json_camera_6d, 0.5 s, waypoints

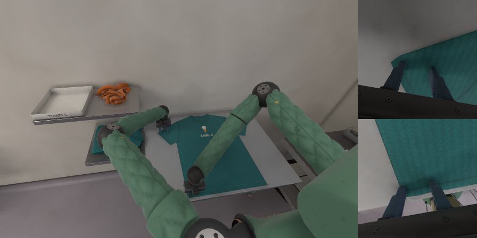R 80 429 945, -2 74 67, 99 -10 13, 46. L -117 99 1302, -1 74 67, 99 -10 13, 46. Base. Camera 966, 2 -74 -67
{"right": {"position": [0.080, 0.429, 0.945], "rotation": [-0.162, -0.663, 0.731, 0.987, -0.097, 0.131], "gripper": 0.046}, "left": {"position": [-0.117, 0.099, 1.302], "rotation": [-0.167, -0.666, 0.727, 0.986, -0.102, 0.133], "gripper": 0.046}, "base": [0.000, 0.000, 0.000]}

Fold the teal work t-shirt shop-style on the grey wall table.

{"right": {"position": [0.081, 0.429, 0.945], "rotation": [-0.162, -0.662, 0.732, 0.987, -0.098, 0.130], "gripper": 0.042}, "left": {"position": [-0.117, 0.100, 1.303], "rotation": [-0.167, -0.664, 0.729, 0.986, -0.100, 0.135], "gripper": 0.045}, "base": [0.000, 0.000, 0.000]}
